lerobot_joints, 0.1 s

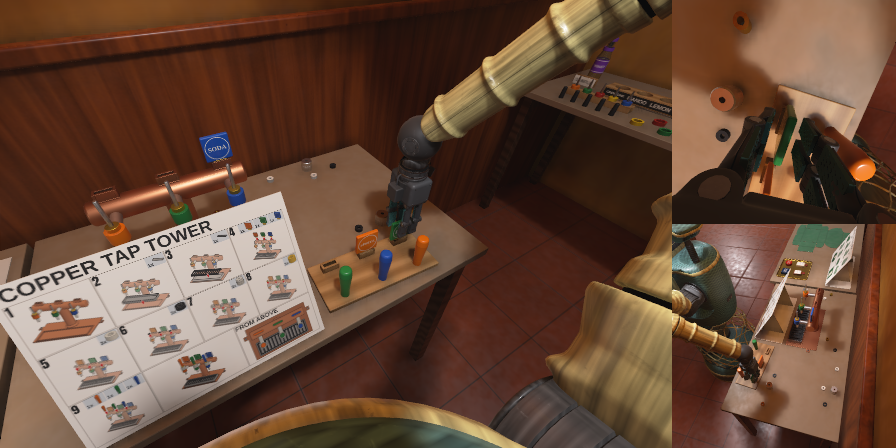R joints 157 37 -3 125 -56 -39 -64, 563 -403 798, 1 1 -100, -100 -6 -1, 33. Torso joints 469. Base. Camera 125 -34 1322, 66 -29 -69, -40 -92 0
{"j1.pos": 157.2, "j2.pos": 36.8, "j3.pos": -3.1, "j4.pos": 125.5, "j5.pos": -55.7, "j6.pos": -39.4, "j7.pos": -64.2, "grip.pos": 30, "t1.pos": 469.2, "forward.pos": 0.0, "left.pos": 0.0, "turn_left.pos": 0.0}

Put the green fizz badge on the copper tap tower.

{"j1.pos": 157.2, "j2.pos": 36.8, "j3.pos": -3.2, "j4.pos": 125.6, "j5.pos": -55.8, "j6.pos": -39.3, "j7.pos": -64.2, "grip.pos": 0, "t1.pos": 469.2, "forward.pos": 0.0, "left.pos": 0.0, "turn_left.pos": 0.0}
